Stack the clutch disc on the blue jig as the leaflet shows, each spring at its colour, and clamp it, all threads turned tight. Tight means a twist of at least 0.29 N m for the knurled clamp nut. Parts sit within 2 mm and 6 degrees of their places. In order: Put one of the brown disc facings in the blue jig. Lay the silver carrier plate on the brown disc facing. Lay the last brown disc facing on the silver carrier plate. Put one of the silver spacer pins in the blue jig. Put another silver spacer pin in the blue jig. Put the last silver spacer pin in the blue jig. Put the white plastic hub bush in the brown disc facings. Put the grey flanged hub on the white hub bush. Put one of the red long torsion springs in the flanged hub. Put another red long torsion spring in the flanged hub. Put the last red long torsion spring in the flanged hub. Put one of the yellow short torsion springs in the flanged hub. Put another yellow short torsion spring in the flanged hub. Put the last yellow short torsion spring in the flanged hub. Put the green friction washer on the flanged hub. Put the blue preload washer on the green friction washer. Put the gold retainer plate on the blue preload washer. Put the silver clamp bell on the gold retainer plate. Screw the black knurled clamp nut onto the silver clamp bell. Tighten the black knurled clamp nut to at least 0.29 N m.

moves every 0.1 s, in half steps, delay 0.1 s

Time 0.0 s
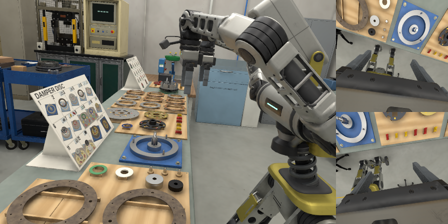C517 R546547526500600500498500600110e609510556 L519540445500600500498500600110e551497382

hold
B496500494
B486500480
B473501462
R507498504 L507496504 B463502448
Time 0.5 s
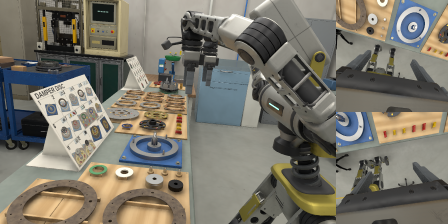C517 R553548528501600500501500600110e615510556 L522540449501600500502500600110e552497384

B460502442
L502500501 B463502446
B470501457
B482501475
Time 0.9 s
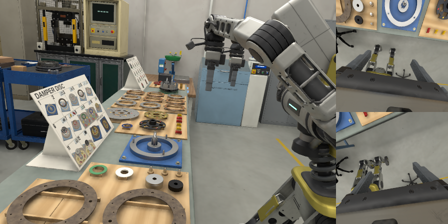C517 R587547537500600500518500598110e651510554 L544540464500600500518500598110e561497394

B497500488
R493502499 L493502496 B513500485
L493502499 B526499469
L497502503 B536499452
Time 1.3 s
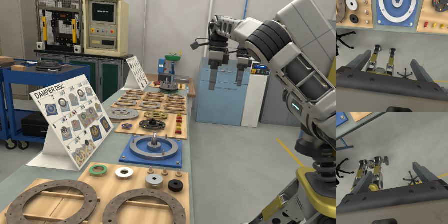C517 R592547540500600500524500597110e661510553 L545540469500600500524500597110e561497399

R502500501 B542498441
B546497436
B546497436
L500500503 B541498442
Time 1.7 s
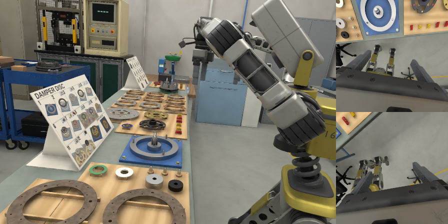C517 R594547553500600500540500591110e664510553 L535540492500600500541500591110e540497418

B532498454
L503498497 B521499470
hold
R498498499 B504500506
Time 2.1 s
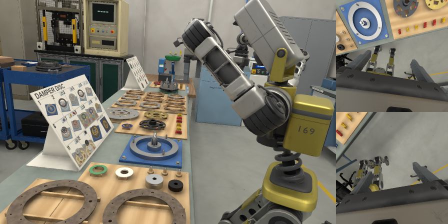C517 R597548561500600500551500586110e667510553 L531540508500600500552500586110e525498437

R500498497 L501498496 B507500521
B514500534
L494504501 B520501546
R497500500 B526501557
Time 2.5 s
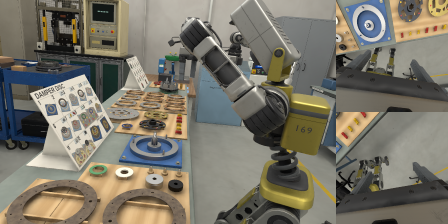C517 R585547562500600500545500589110e658510557 L523540504500600500545500589110e522497434

R496500499 L497500497 B529502565
B531502571
B532502574
B532502573
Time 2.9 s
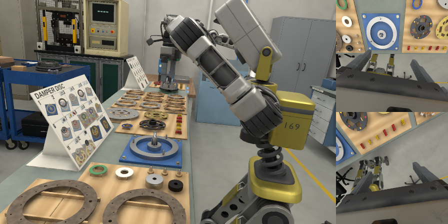C517 R550548560500600500526500597110e624510569 L501540490500600500526500597110e515498422

B530502570
B528502564
B524502556
B519501545
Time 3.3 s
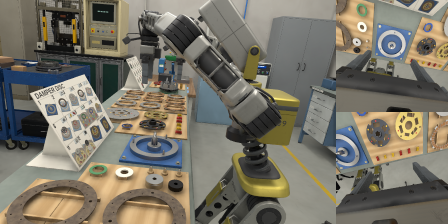C517 R516547550500600500506500600110e586510575 L483540472500600500506500600110e510498408

B514500533
R504500501 B508500519
R503500503
L503498503
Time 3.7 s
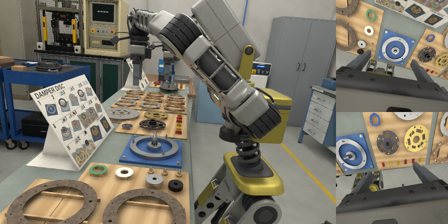C517 R503548544500600500497500600110e566510575 L476540463500600500497500600110e509498400

hold
hold
R500500500
hold
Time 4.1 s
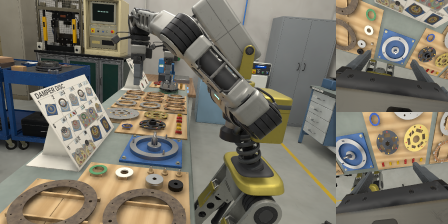C517 R504547544500600500497500600110e567510575 L477540464500600500497500600110e509497401

hold
hold
hold
R499500502500502500500
R499502507499508502500
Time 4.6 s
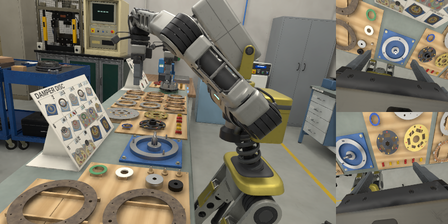C517 R504547545500600500497500600110e567510575 L477540464500600500497500600110e509497401

R499504514499518502500
R496506520499528502500
R494510526497538503500
R493514533495548503500e511526512
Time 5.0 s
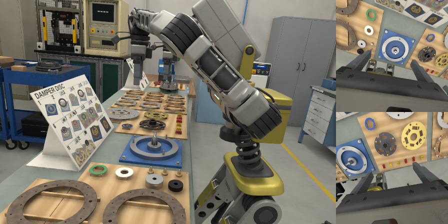C517 R503548548499600499513501599110e568511576 L477540464500600500497500600110e509497401

R494520539495558503500e509534515
R493524543493564502500e509536515
R492528545492570501500e509540515
R492534545493574499500e507540514
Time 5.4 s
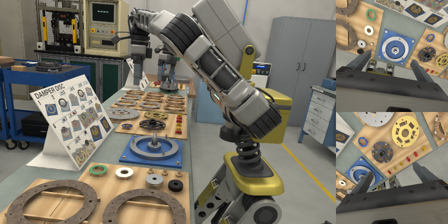C517 R501553557495600495555507583110e570518578 L477540464500600500497500600110e509497401

R490540544493576496500e503540513
R487544541493578496500e498540512
R485548537494580495500e493544512
R483548533495580493500e488544511
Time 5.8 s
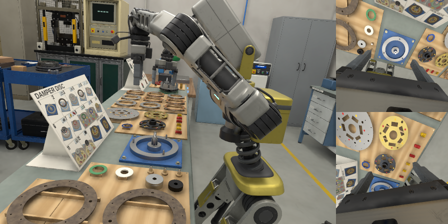C517 R499562566494599492592509538110e571527581 L477540464500600500497500600110e509498401

R482550529496578492500e482540509
R480550525496576492500e481540508
R479546519498572493500e479538506
R479542516501566493500e476528504
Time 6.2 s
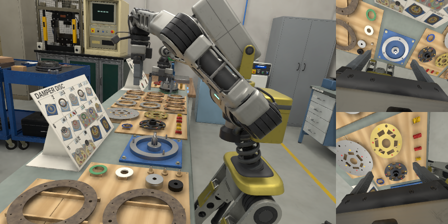C517 R495573572495600492598503481110e567536583 L477540464500600500497500600110e509497401

R479540513502560491500e473524504
R478536511504556493500e473518501
R481528508505550494500e475514502
R482524506505544497500e482512500
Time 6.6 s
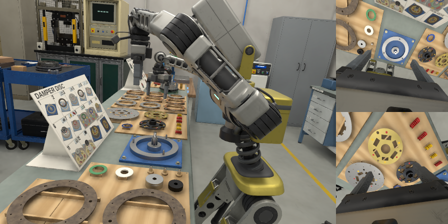C517 R490581575498600495580499440110e562542584 L477540464500600500497500600110e509498401

R485518506505536497500
R489514504505528497500
R490510502504520498500
R494506501503512500500
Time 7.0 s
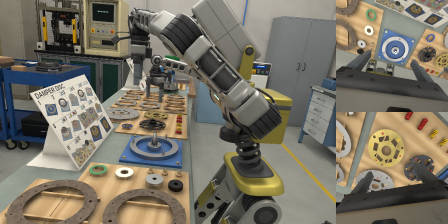C517 R487585576500600499562499422110e558544584 L477540464500600500497500600110e509498401

hold
R499500502
hold
R500500500
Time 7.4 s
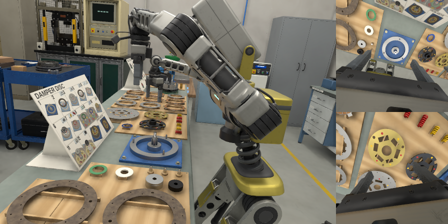C517 R487585576500600500560500420110e557545584 L477540464500600500497500600110e509498401

R501500498500500500468 L500500500500500500460
R482510500 L503514477500502500460
R451524503 L507536441500504500460
R423536502 L507552413500506500480
